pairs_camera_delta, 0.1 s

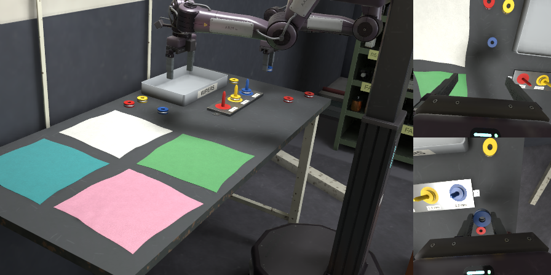R 251 -291 1965, -7 90 43, 51 -34 79, 39. L -89 -223 1599, -7 90 42, 51 -33 80, 110. Base. Camera 671, 8 -90 -43

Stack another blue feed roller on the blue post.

R: position x=-44 y=+7 z=-21 rotation rx=-0.1 ry=-0.1 rz=+0.2 grip=-8 | L: position x=+0 y=+0 z=+0 rotation rx=+0.1 ry=+0.0 rz=+0.1 | base forward=+0 left=+0 turn_left=+0.0
